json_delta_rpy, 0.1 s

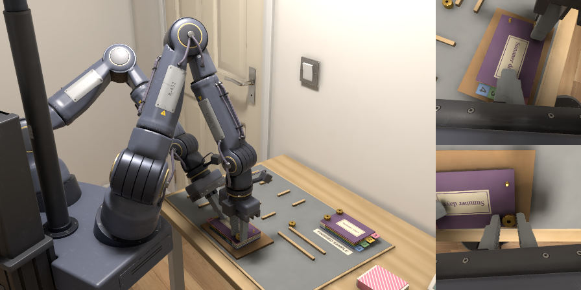R 254 -353 57, 0 0 -100, -33 -95 0, 24. L 312 -269 54, -9 -64 -76, -99 13 0, 0. Base. Camera -619 -853 805, 76 49 -44, 53 -85 -2

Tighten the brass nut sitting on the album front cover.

{"right": {"position": {"x": 0.4, "y": -0.2, "z": -0.3}, "rotation": {"roll": 0.0, "pitch": 0.0, "yaw": 5.7}}}
